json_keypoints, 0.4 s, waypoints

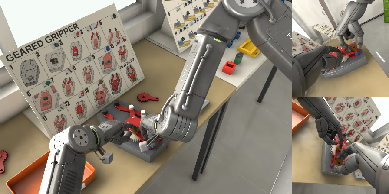R 438 -44 76, 0 0 -100, 89 -46 0, 19, tips 13 23 104, 19 55 105, 5 55 105, -9 34 55, -18 33 50. L 495 3 65, -21 -26 -94, -20 95 -22, 0, tips 27 -65 79, 24 -93 102, 4 -33 53, -8 -32 49, -19 -32 46. Base. Camera 200 315 701, 40 -57 -72, -81 -59 1
{"right": {"points": [438.7, -44.1, 196.5, 420.8, -34.8, 76.6, 455.8, -52.7, 76.4], "thumb": [12.6, 23.2, 104.1], "index": [19.5, 55.2, 104.9], "middle": [5.5, 54.9, 105.3], "ring": [-8.5, 33.8, 55.4], "little": [-18.2, 32.6, 49.6]}, "left": {"points": [519.9, 34.7, 178.4, 492.9, 12.5, 63.2, 496.9, -6.6, 67.7], "thumb": [27.1, -65.1, 79.4], "index": [24.2, -92.7, 101.9], "middle": [4.5, -33.4, 53.4], "ring": [-8.4, -31.7, 49.4], "little": [-18.6, -31.5, 45.8]}, "base": [0.0, 0.0, 0.000]}

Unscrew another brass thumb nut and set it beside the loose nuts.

{"right": {"points": [438.4, -43.9, 196.5, 427.8, -49.3, 76.5, 448.0, -38.8, 76.4], "thumb": [12.6, 30.5, 102.1], "index": [19.5, 53.1, 103.9], "middle": [5.4, 52.2, 104.5], "ring": [-8.5, 33.7, 51.9], "little": [-17.7, 33.4, 46.1]}, "left": {"points": [519.9, 33.5, 175.6, 492.7, 12.9, 60.1, 496.7, -6.2, 64.3], "thumb": [27.0, -65.1, 79.4], "index": [21.2, -83.8, 104.9], "middle": [4.4, -33.4, 53.3], "ring": [-8.4, -31.9, 49.7], "little": [-18.2, -31.8, 46.3]}}
